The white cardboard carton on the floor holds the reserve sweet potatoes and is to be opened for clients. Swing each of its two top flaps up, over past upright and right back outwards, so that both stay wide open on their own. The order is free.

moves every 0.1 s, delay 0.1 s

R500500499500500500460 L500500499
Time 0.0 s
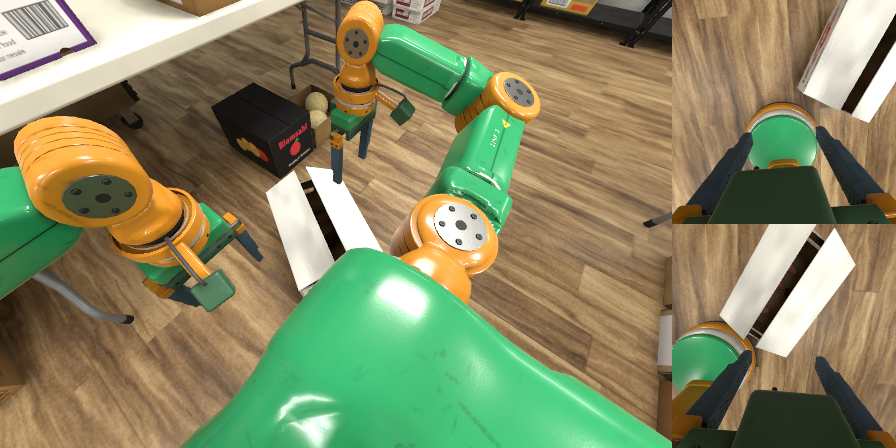C561 R511597337500600499562501579080e556550319 L463590275501600500562499579080e431539237

R499509496501503501460 L494495497
R496523492502506501460 L483488494
R494536489503509502460 L474481490e490488482
R492544487504512503460 L468478489e491482478
R492547485504513503500 L469478489e494481479
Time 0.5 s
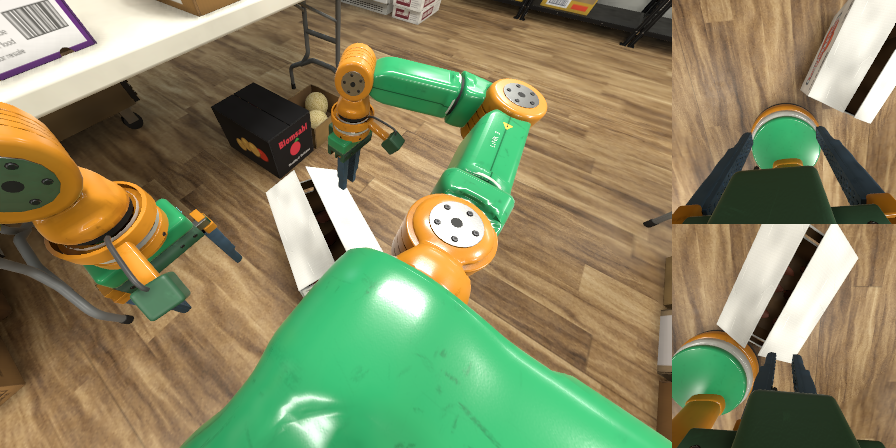C561 R509608334498600503570499572009e558551317 L455584273501600501562499579080e429537232

R492547485504513503500 L475482491e497485485
R492548485504513504500 L484489494
R492548485504513504500 L493496497
R492548485504513504500
R491548486504513504500
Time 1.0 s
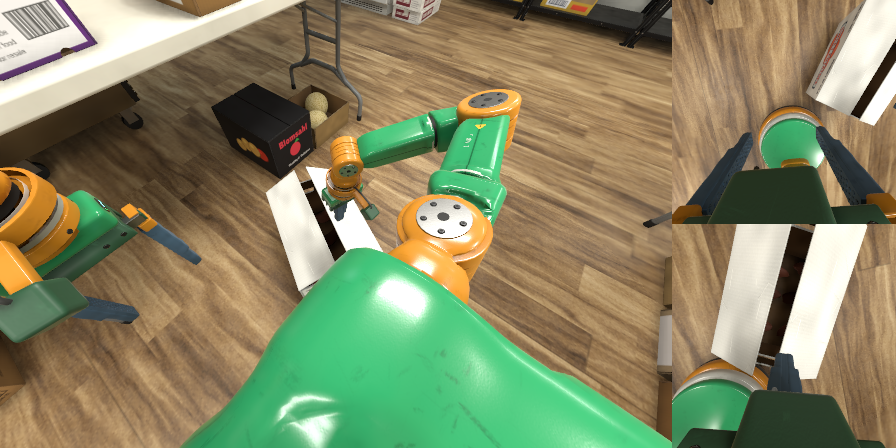C561 R505635326496599511585498553000e556555319 L446578270501600501562498578080e426531225

R492542487504511504500
R494533489503509504500
R496521492502506503500
R498509496
hold
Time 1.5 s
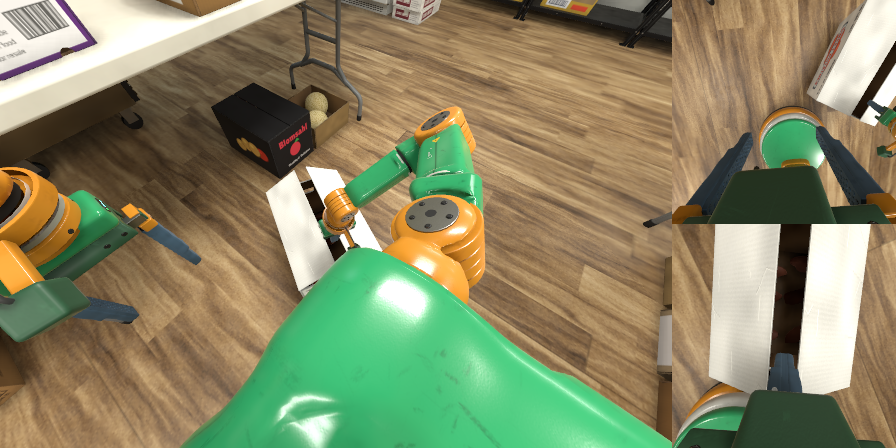C561 R502653320493598516592500538000e546564322 L446578270501600501562499578080e426531225

hold
R500517500
R500535500
R501542500e480519500
R500538499e481519498
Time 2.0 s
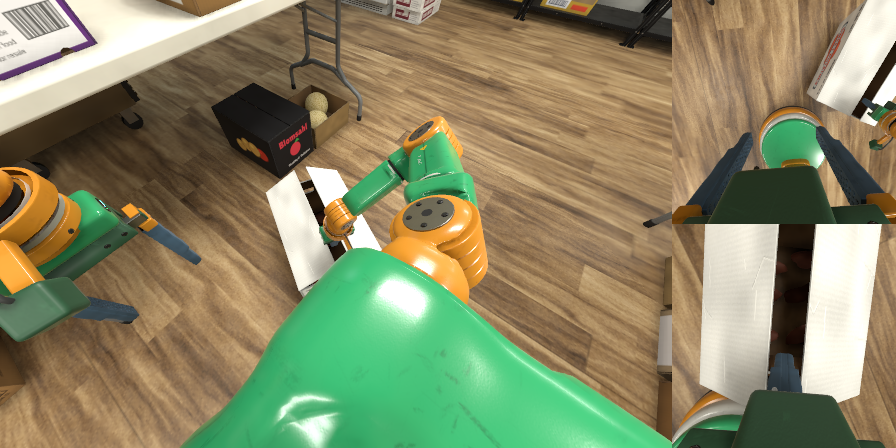C561 R502662320493598516592500538000e543568322 L446578270501600501562499579080e426531225

R500529499500500500500
R500517499
R498503499
R496491498
R494484497
